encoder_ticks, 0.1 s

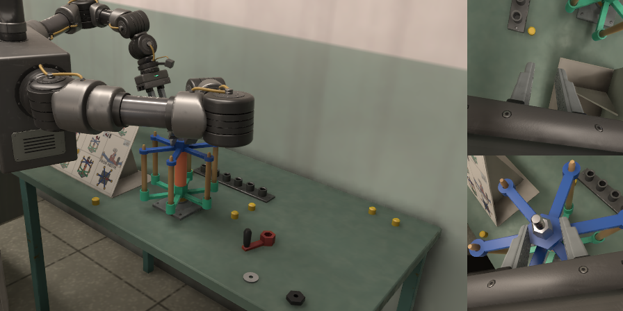R joints 96 54 -99 131 -40 1 -90, 444 -131 220, 15 69 -71, 98 -21 0, 39. L joints 105 36 -98 115 -62 8 -80, 511 130 227, 13 -39 -91, -95 -30 0, 29. Torso joints 715. Base. Camera -204 -1303 766, 53 75 -40, 83 -56 6
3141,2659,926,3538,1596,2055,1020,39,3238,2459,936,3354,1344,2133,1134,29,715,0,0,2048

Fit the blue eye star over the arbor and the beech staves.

3140,2657,926,3537,1597,2056,1020,55,3238,2459,936,3354,1344,2133,1135,29,715,0,0,2048
